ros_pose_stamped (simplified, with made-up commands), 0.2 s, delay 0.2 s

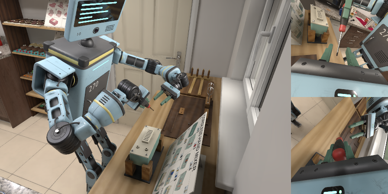R 433 -98 225, 12 70 -71, 46 59 66, 29. L 477 24 182, -46 -81 -35, -88 40 24, 42. Base. Camera 714 -910 760, -28 82 -50, 94 33 2
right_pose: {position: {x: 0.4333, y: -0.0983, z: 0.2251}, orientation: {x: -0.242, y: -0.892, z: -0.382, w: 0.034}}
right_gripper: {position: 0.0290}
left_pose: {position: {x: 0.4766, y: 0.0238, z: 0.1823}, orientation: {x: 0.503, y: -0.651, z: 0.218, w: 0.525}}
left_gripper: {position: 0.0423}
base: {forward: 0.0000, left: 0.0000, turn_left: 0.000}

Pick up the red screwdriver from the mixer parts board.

right_pose: {position: {x: 0.4331, y: -0.0979, z: 0.2250}, orientation: {x: -0.579, y: -0.716, z: -0.342, w: 0.186}}
right_gripper: {position: 0.0005}
left_pose: {position: {x: 0.4764, y: 0.0236, z: 0.1825}, orientation: {x: 0.503, y: -0.651, z: 0.217, w: 0.525}}
base: {forward: 0.0001, left: -0.0002, turn_left: 0.000}
